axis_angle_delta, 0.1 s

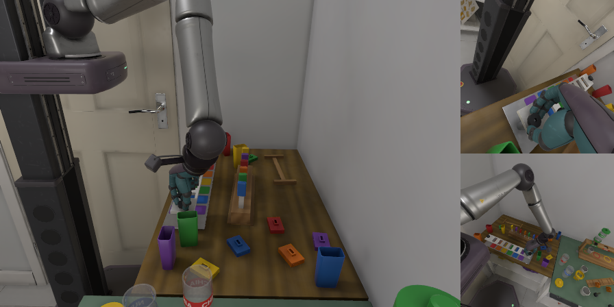R 349 -225 72, 0 0 -100, -48 88 0, 18, tips 15 31 124, 24 63 125, 6 63 125, -10 40 63, -21 40 57. Camera 438 -843 493, 4 91 -42, 100 -4 1

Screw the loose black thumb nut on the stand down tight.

position: 0.1 0.0 0.0; rotation: 0.01 0.02 -1.00 2.5; gripper: 0.3; thumb: 0.1 1.2 -0.4; index: -0.1 -0.6 -0.2; middle: 0.0 -0.7 -0.3; ring: 0.0 0.0 -0.2; little: 0.0 0.1 -0.2
